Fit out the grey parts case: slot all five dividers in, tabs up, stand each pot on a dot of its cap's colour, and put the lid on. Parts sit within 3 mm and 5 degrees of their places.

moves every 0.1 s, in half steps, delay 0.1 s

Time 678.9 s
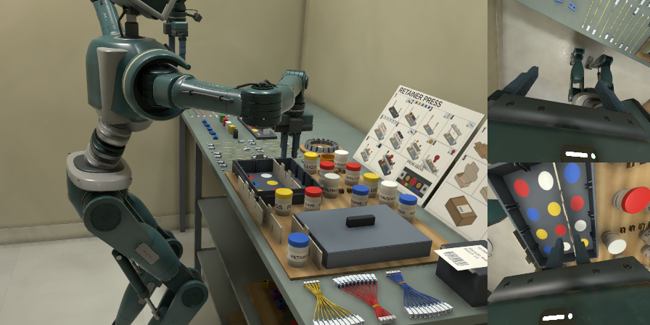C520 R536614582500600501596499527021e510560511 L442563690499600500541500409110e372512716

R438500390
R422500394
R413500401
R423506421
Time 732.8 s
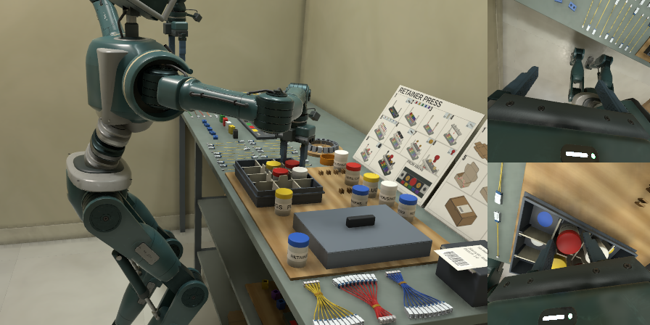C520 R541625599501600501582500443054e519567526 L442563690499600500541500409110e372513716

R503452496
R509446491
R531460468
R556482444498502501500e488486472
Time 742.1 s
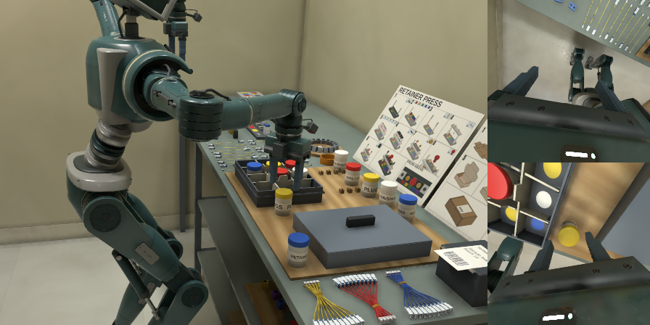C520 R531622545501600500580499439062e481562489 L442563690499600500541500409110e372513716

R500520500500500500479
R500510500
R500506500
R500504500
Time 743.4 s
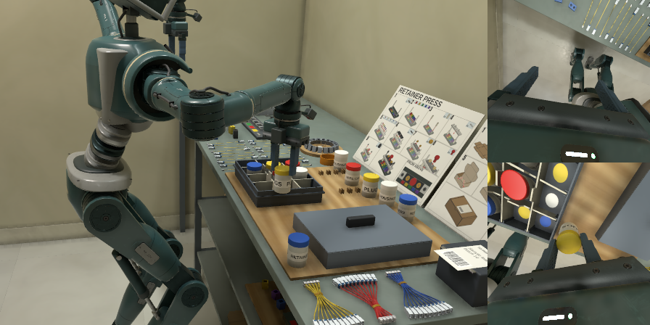C520 R528607553501600501580499440043e486561491 L442563690499600500541500409110e372513716

R448486608501496502500e579492552 Le502500499
R456500593501496502500
R470506568
R481512537501498502500
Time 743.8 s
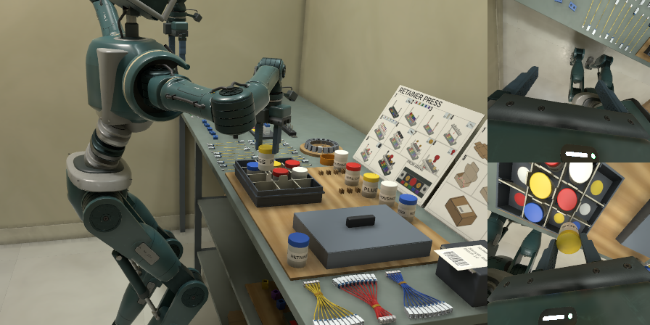C520 R518604574501600500582499443043e501560501 L442563690499600500541500409110e372513716

R492514515
R497510504
hold
hold
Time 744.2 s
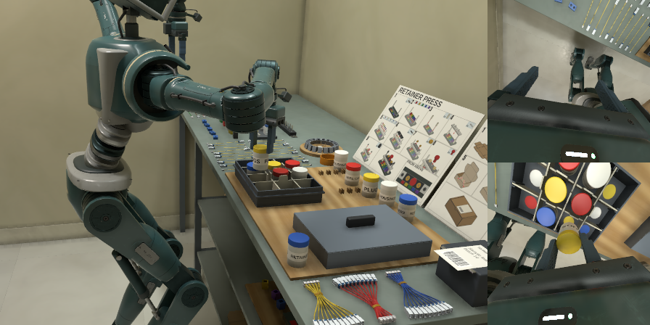C520 R516607577500600500582500443043e502561503 L442563690499600500541500409110e372513716

hold
hold
R501506502
R501516502
R500532500
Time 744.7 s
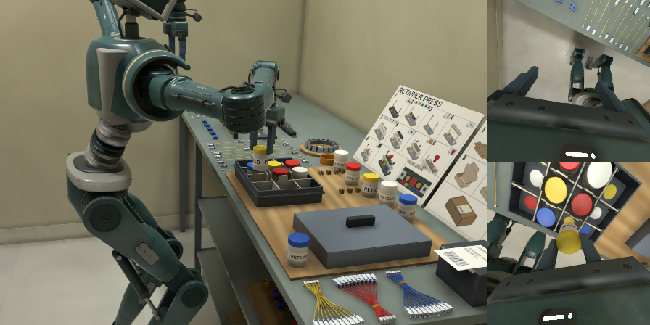C520 R516608577500600501582500443043e502561503 L442563690499600500541500409110e372513716

R499548498
R500558500
R500558500
R500548500
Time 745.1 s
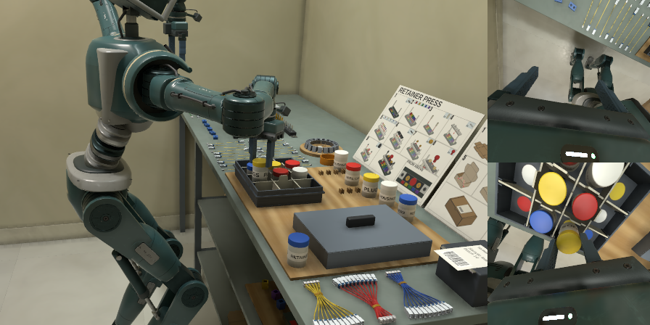C520 R516620577500600500582500443043e502564503 L442563690499600500541500409110e372513716

R500536500
R500520500
R500510500500500500511
hold
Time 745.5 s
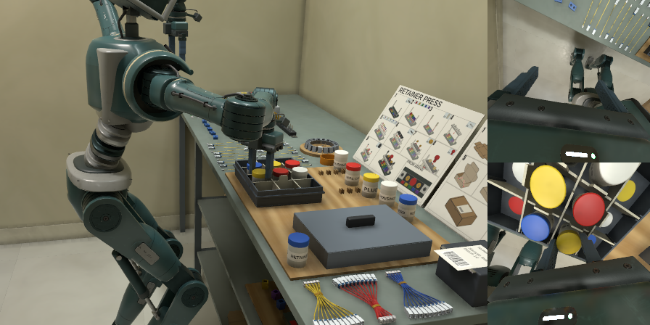C520 R516625577500600500582500443045e502565503 L442563690499600500541500409110e372513716

hold
hold
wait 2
R500484500
R502466499502500499507
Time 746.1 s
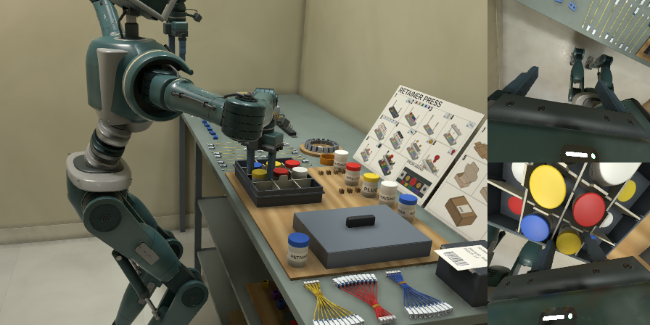C520 R516625577500600500582500443054e502565503 L442563690499600500541500409110e372513716

R507450501
R519446501500498500500
R551462503498496501500
R588484504498494501500e525492523
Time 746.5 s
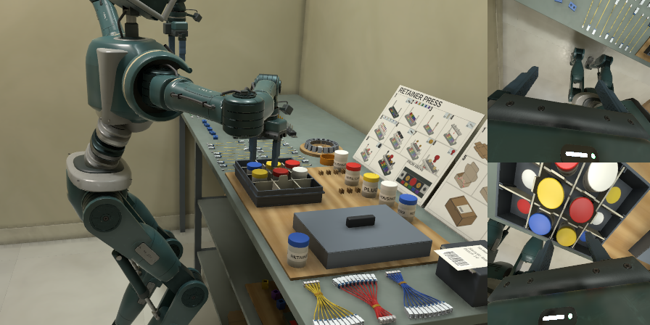C520 R522614577501600501583500444061e503563504 L441563690499600500541500409110e372513716

R618498506500490500500e534492532
R636500506500488500500
R641502506500490500500
R643500507501490497500
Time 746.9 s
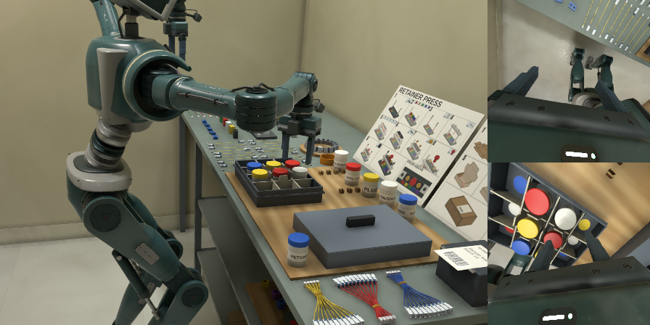C520 R549613578499600501587501451061e511562513 L442563690499600500541500409110e372512716

R643502507501488497500
R639502507499488498500
R627502506499490498500
R611500505499492498500
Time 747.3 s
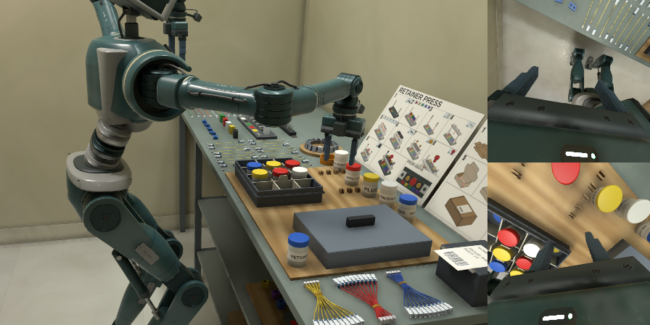C520 R575613580499600501590501457061e519563525 L442563690499600500541500409110e372512716

R594502503498492496500
R581508503498494496500
R557512502501496497500
R532516501
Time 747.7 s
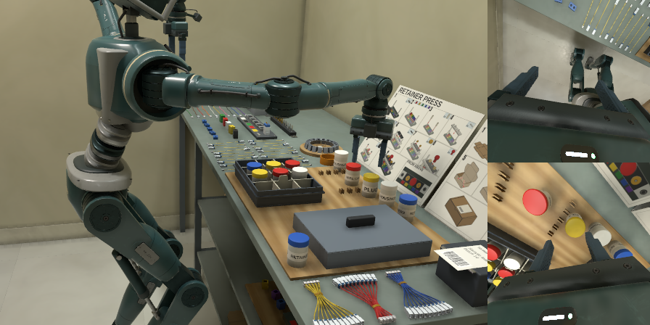C520 R594614581500600501592501462061e526563548 L442563690499600500541500409110e372512716

R513514500
hold
hold
hold
hold
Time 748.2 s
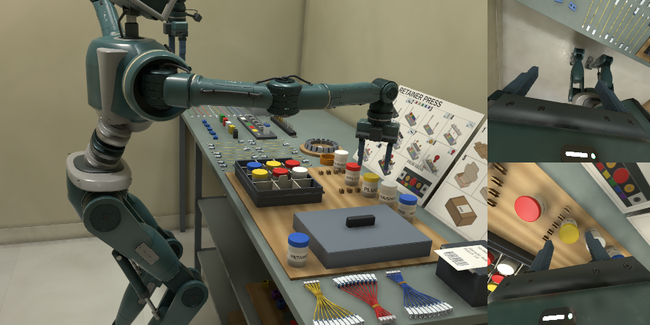C520 R596616581501600501593500462061e526563550 L442563690499600500541500409110e372512716

hold
R500510500
R500520500
R500534500
R500540500
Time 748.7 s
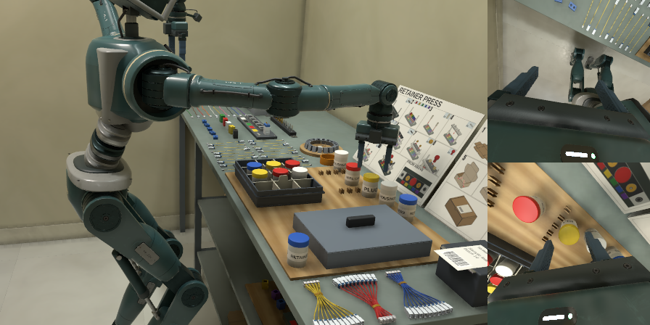C520 R596619581501600501592500462061e526565551 L442563690499600500541500409110e372512716

R500534500
R501520502500498500479
R501510502
R500508500
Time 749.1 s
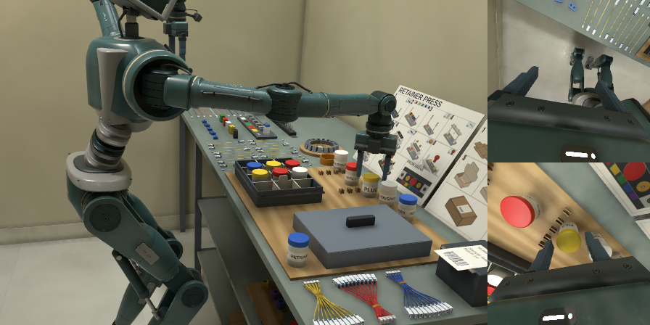C520 R596625581500600501593500462057e526567551 L442563690499600500541500409110e372512716

hold
hold
hold
R500492500498502501496
R497474499
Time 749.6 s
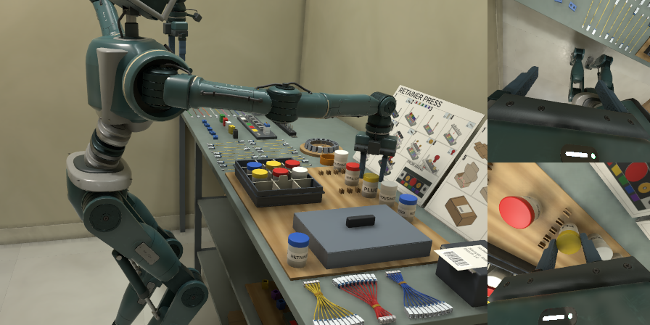C520 R596626581501600501593500463044e526568551 L442563690499600500541500409110e372512716

R487442498
R471416492
R446418487
R422432484500502500500e475472405
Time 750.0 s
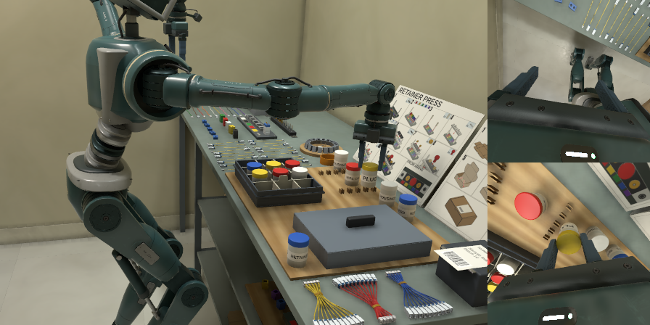C520 R593615580501600500593499462044e526563546 L442563690499600500541500409110e372512716

R401450479e464478397
R383468475501504502500
R378488473
R380496472501504502500
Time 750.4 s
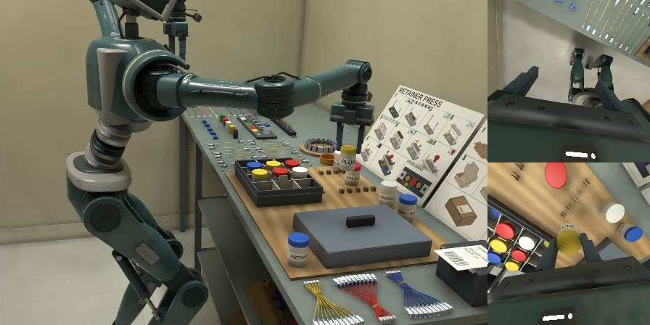C520 R574603576502600500592498461044e518559524 L442563690499600500541500409110e372513716

R398504477
R425510485
R453516493
R478516496501502502500
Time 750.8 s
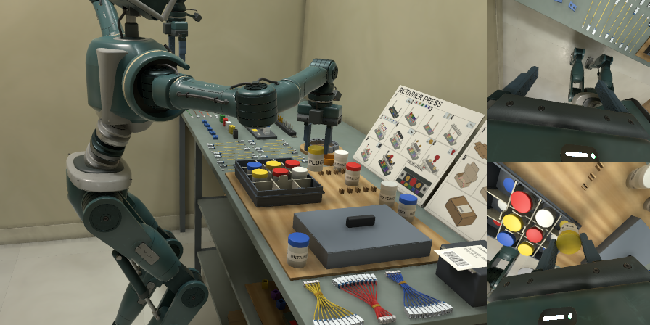C520 R551604571502600500591499459044e507560508 L442563690499600500541500409110e372513716

R492512497
hold
hold
hold
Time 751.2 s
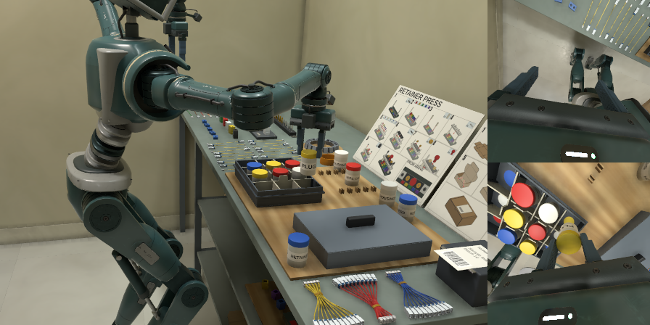C520 R549606570501600501591499458044e507561507 L442563690499600500541500409110e372513716

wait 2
R503506501
R503516501
R500532500
R500548500
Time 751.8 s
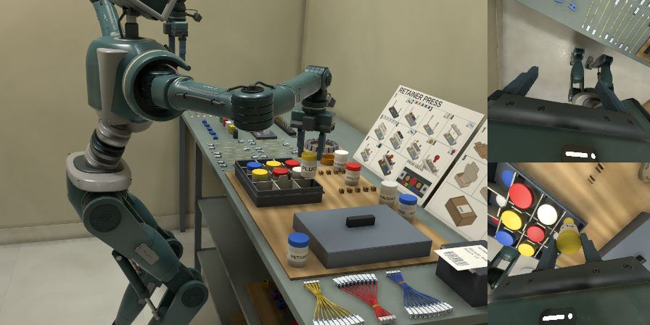C520 R549609571501600501591499458044e507561508 L442563690499600500541500409110e372513716

R500558500
R500558500
R500548500
R500536500
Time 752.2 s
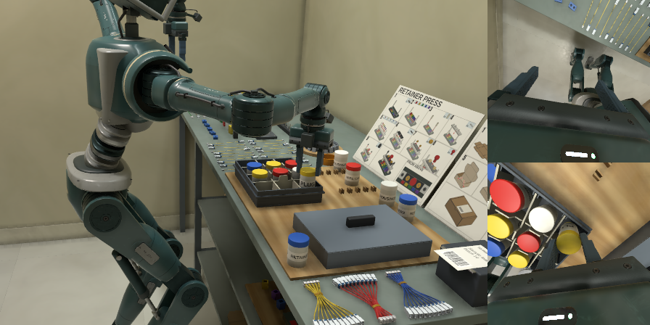C520 R550622571501600501591499458044e507565507 L442563690499600500541500409110e372513716

R500520500
R500510500500500500510
hold
hold
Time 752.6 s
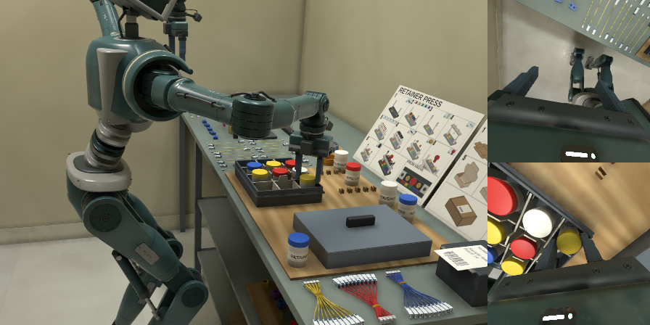C520 R550625571501600501591499458051e507566507 L442563690499600500541500409110e372513716

hold
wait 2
R500486500
R501470502500500500507
R512454510e509484509
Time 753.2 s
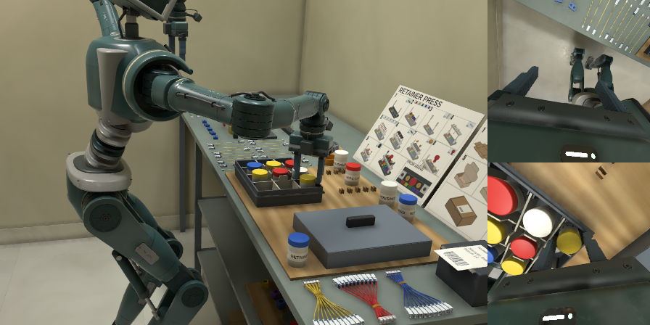C520 R550624571501600501591500458054e507565507 L442563690499600500541500409110e372513716

R527448522500498500500e525480526
R554462544
R578484563500498500500
R594496577500496500500
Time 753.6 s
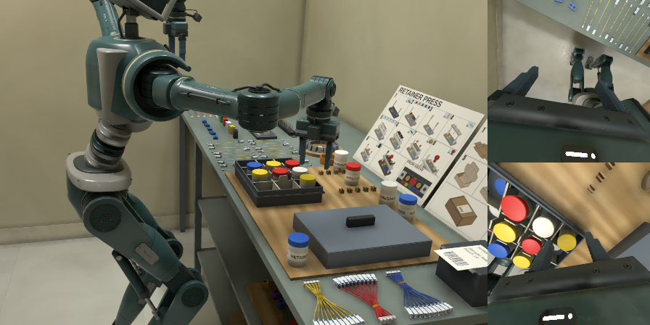C520 R558614577501600501591500459061e515562518 L441563690499600500541500409110e372513716

R599500582
R598500580499496498500
R591502575
R573504559
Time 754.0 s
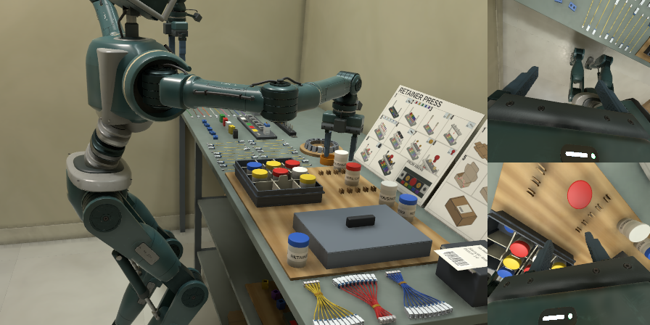C520 R576614592500600501592500461061e524562537 L442563690499600500541500409110e372513716

R553508540501498497500
R529512521
R514514509
hold
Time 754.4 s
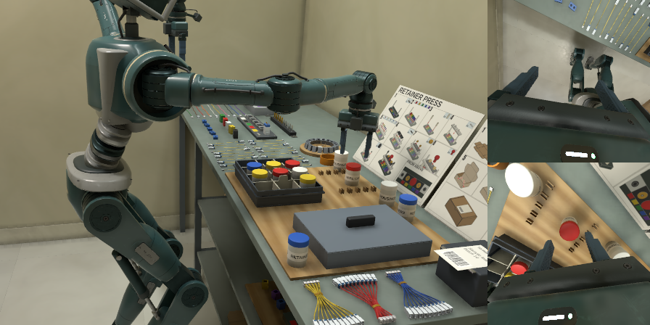C520 R587615602500600501593500463061e527563556 L442563690499600500541500409110e372513716

R501504502500500500500
hold
hold
hold
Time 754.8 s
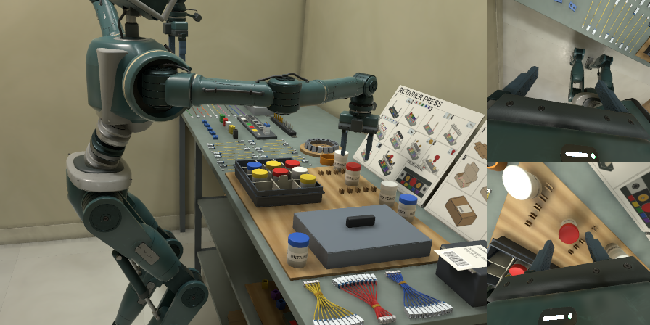C520 R588616602501600501593500463061e527563557 L442563690499600500541500409110e372513716

R500508500
R500520500
R498536501
R498544501
R500536500
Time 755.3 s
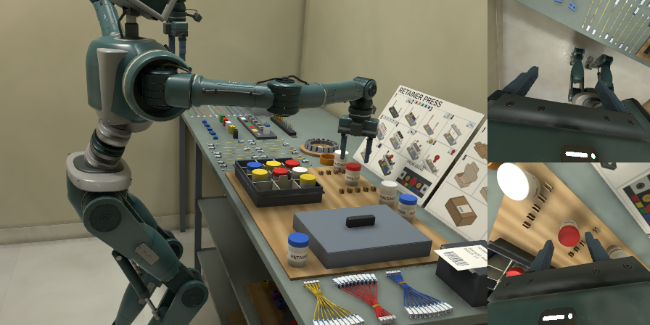C520 R588622602500600501593500462061e527566557 L442563690499600500541500409110e372513716

R502520499500500500479
R500510500
R500506500
hold
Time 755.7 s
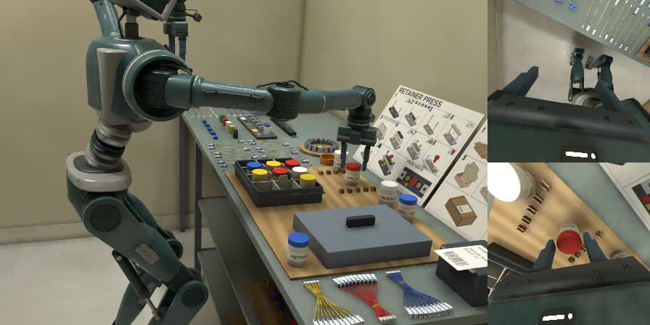C520 R588626602501600501593500463045e527568557 L442563690499600500541500409110e372513716

R500502500
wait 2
R500490500
R497472499
R487438500
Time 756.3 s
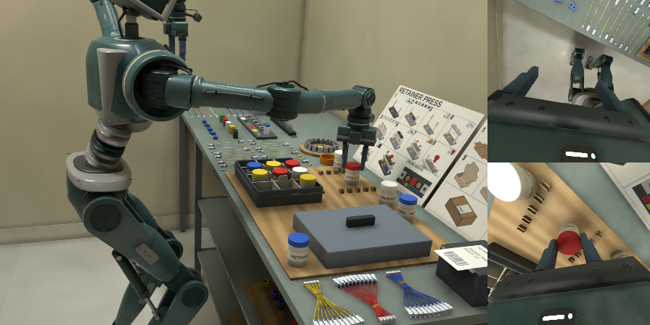C520 R588624602501600501593500463043e527567556 L442563690499600500541500409110e372513716

R467412501
R432410504500502500500
R401424504
R380452504499502503500e485478429
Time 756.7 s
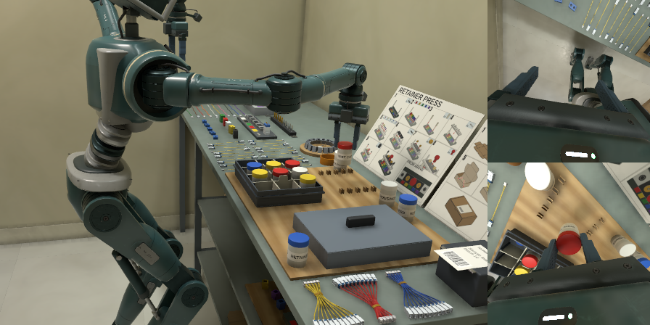C520 R574606603502600501592499462043e525559544 L442563690499600500541500409110e372513716

R369474507e484488439
R362492508499502503500e484496447
R363500506e486498460
R361500507501502502500
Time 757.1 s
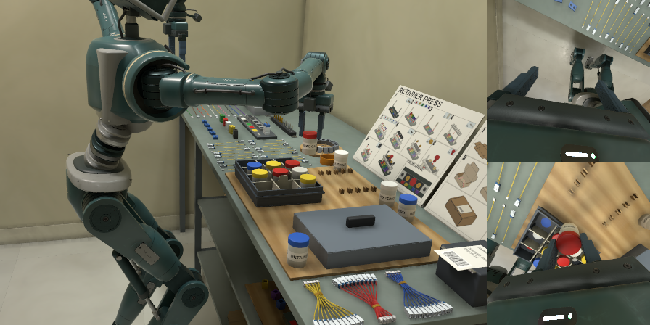C520 R546603604501600500592499461043e522558533 L442563690499600500541500409110e372513716

R361500507501504502500
R369500507
R378502507
R403508505
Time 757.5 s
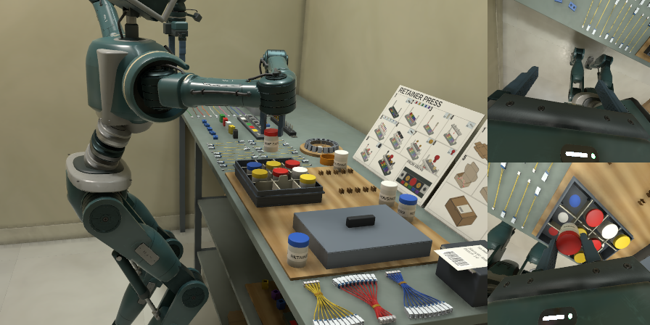C520 R518603605502600501591499459043e521557530 L442563690499600500541500409110e372513715

R430516505499502503500
R459520503
R483516502501500502500
R494510501
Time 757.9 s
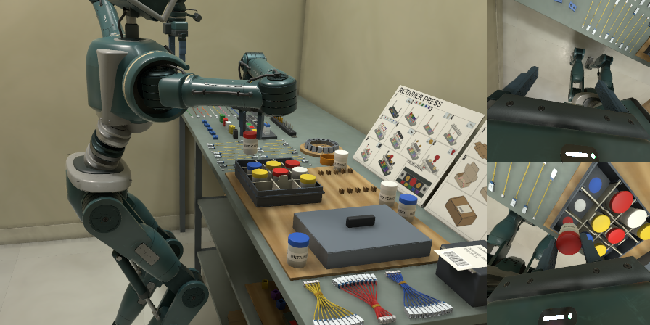C520 R508606606501600500591499459043e522558532 L442563690499600500541500409110e372513715

hold
hold
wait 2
R503506501
R504516503
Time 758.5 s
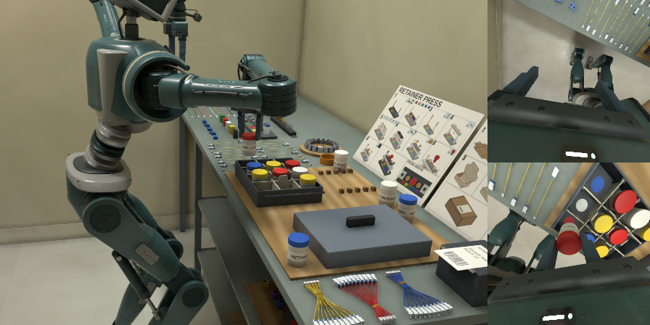C520 R508607606500600501591500459043e522559532 L442563690499600500541500409110e372513715

R501534502
R500548500
R500556500
R500556500
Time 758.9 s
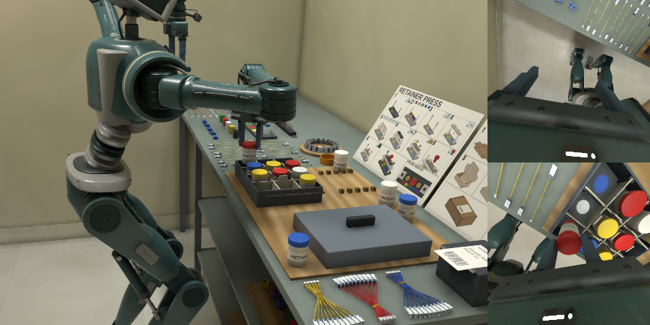C520 R509617606500600501591500459043e522564532 L442563690499600500541500409110e372513715

R500550500e499518498
R500538500e499510503
R500522500
R500510500500500500511
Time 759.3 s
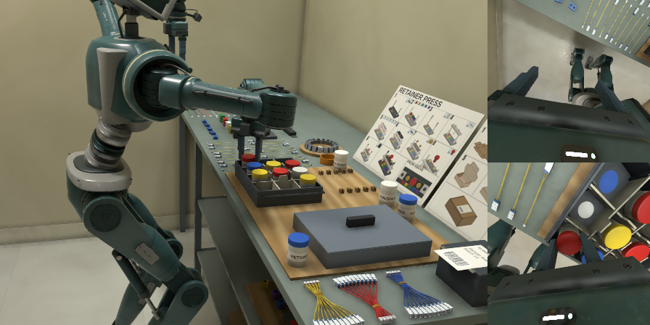C520 R509625606500600501591500459043e522567532 L442563690499600500541500409110e372512716

hold
hold
hold
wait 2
R500486500
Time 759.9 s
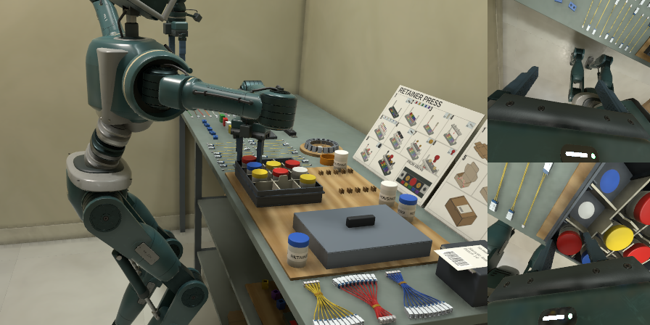C520 R509626606500600501591500459054e522567532 L442563690499600500541500409110e372512716

R503470501500500500507
R513452504
R532442510
R566456522504500498500
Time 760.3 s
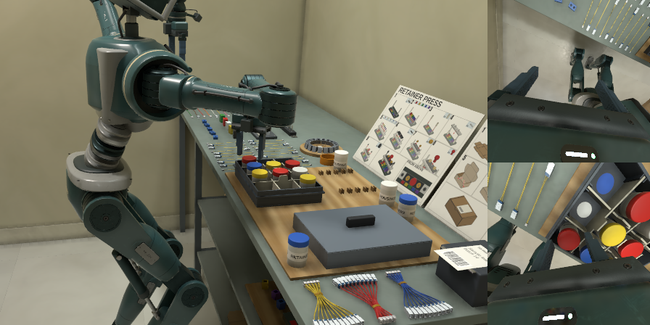C520 R510620607501600501591500458062e522564532 L442563690499600500541500409110e372512716

R599478534505498497500
R618494540505498497500
R624500544505498497500
R630500545507498496500e515498546
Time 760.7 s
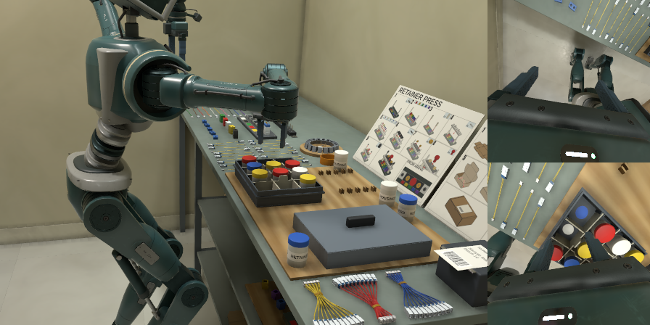C520 R532613614502600504591500459061e524563538 L442563690499600500541500409110e372512716

R631500544507498496500e512496554
R631500544507498496500e514498565
R627502545507498496500
R621502541506498495500
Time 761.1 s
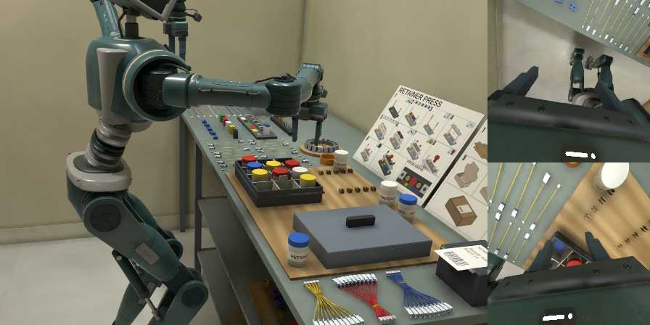C520 R559613624503600509592501461061e527562552 L442563690499600500541500409110e372513716

R610502538506498495500
R588506531504498495500
R566512522503498496500
R538514512
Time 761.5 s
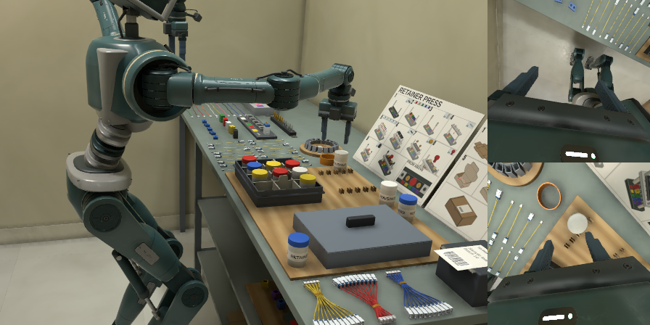C520 R580613631504599513593501462061e526563570 L442563690499600500541500409110e372513716

R517514507
R505510502501500497500
hold
R500502500
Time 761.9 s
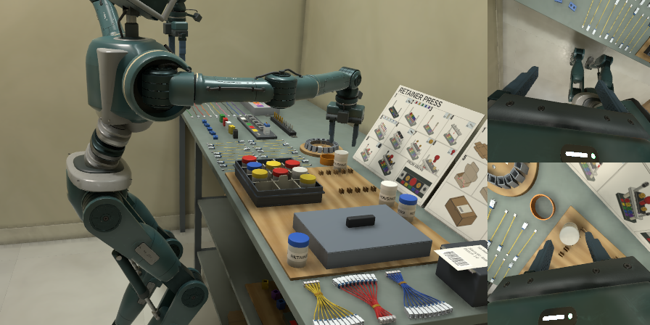C520 R584616632505599513593500463061e526564573 L442563690499600500541500409110e372513716

hold
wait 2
R500508500
R500520500
R500534500
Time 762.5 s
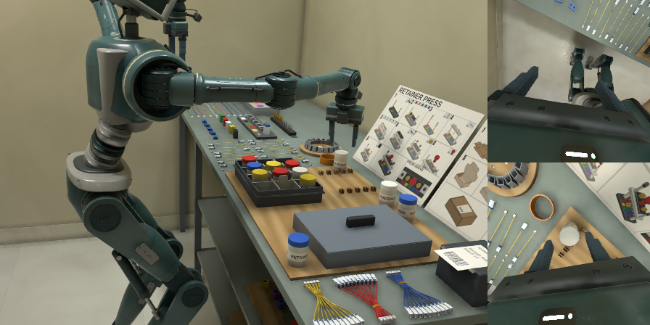C520 R584616632506599513593500462061e526564573 L442563690499600500541500409110e372513716

R500542500
R500536500
R500522500500500500479
R500510500
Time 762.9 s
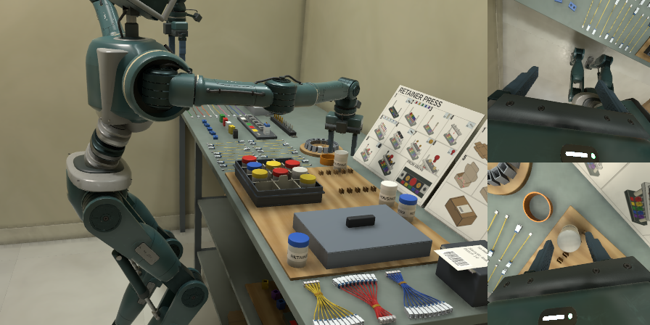C520 R584625632506599513593500462061e526568573 L442563690499600500541500409110e372513716

R500506500
hold
hold
hold
R500490500500500500496
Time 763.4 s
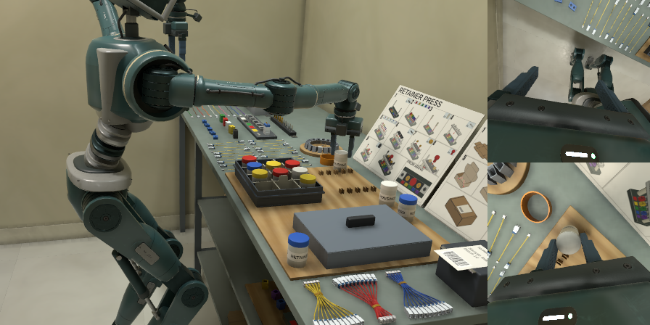C520 R584625632506599513593500462044e526568573 L442563690499600500541500409110e372513716

R497472499
R487438496
R469412489
R442414479500502500500
